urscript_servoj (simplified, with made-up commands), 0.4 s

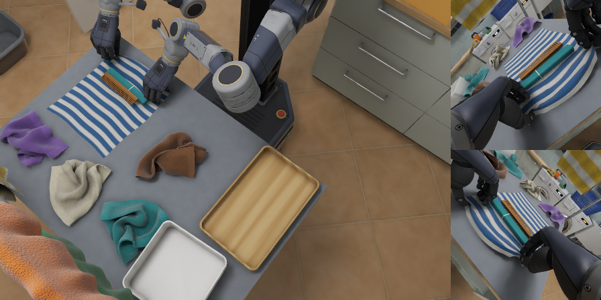R joints 86 1 -58 126 28 -95 -35, 382 -258 36, 5 1 -100, 95 31 5, 0, tips 15 41 123, 21 54 125, 4 53 125, -13 50 122, -27 51 110. L joints 0 85 -114 105 39 -78 110, 389 -68 16, 2 -1 -100, -98 18 -3, 32, tips 15 -23 125, 21 -70 126, 4 -70 125, -13 -70 122, -27 -73 110. Torso joints 544. Base. Camera 766 494 1099, -30 -23 -93, -61 79 0
right: servoj([1.4943, 0.0126, -1.0102, 2.1969, 0.4872, -1.6591, -0.6155])
right: rq_move(255)
right: set_thumb([0.015, 0.041, 0.123])
right: set_index([0.021, 0.054, 0.125])
right: set_middle([0.004, 0.053, 0.125])
right: set_ring([-0.013, 0.050, 0.122])
right: set_little([-0.027, 0.051, 0.110])
left: servoj([0.0047, 1.4863, -1.9901, 1.8369, 0.6814, -1.3556, 1.9201])
left: rq_move(170)
left: set_thumb([0.015, -0.023, 0.125])
left: set_index([0.021, -0.070, 0.126])
left: set_middle([0.004, -0.070, 0.125])
left: set_ring([-0.013, -0.070, 0.122])
left: set_little([-0.027, -0.073, 0.110])
set_torso([0.544])
set_base([0.000, 0.000, 0.0000])

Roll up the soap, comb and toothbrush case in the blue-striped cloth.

right: servoj([1.4923, 0.0178, -1.0120, 2.1948, 0.4887, -1.6580, -0.6101])
right: set_thumb([0.016, 0.046, 0.121])
right: set_index([0.021, 0.050, 0.124])
right: set_middle([0.004, 0.053, 0.124])
right: set_little([-0.027, 0.052, 0.110])
left: servoj([0.0044, 1.4823, -1.9952, 1.8335, 0.6758, -1.3527, 1.9219])
left: rq_move(202)
left: set_thumb([0.015, -0.029, 0.125])
left: set_index([0.021, -0.063, 0.126])
left: set_middle([0.004, -0.064, 0.125])
left: set_ring([-0.013, -0.063, 0.122])
left: set_little([-0.027, -0.063, 0.110])
set_base([0.000, 0.000, -0.0002])
